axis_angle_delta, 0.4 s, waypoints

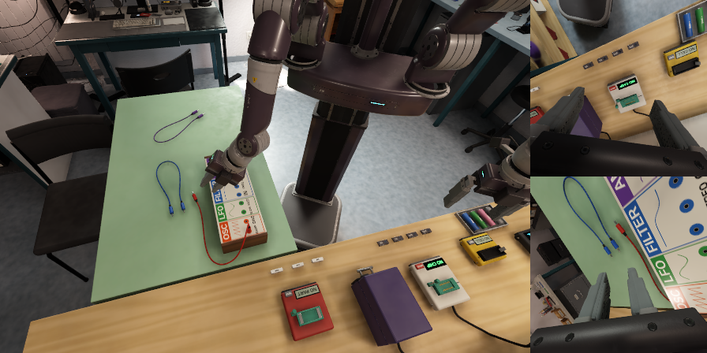R 480 -331 160, 17 -54 -82, -15 81 -56, 28. L 390 328 264, 0 0 -100, 0 100 0, 94. Base. Camera 842 -65 765, -59 -16 -79, -32 95 4

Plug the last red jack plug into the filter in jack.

right position: -1.2 -5.7 -2.3; rotation: 0.21 0.90 0.39 25.2
left position: 0.0 0.0 0.0; rotation: 0.86 -0.51 0.05 0.1
base: 0.0 0.0 0.0
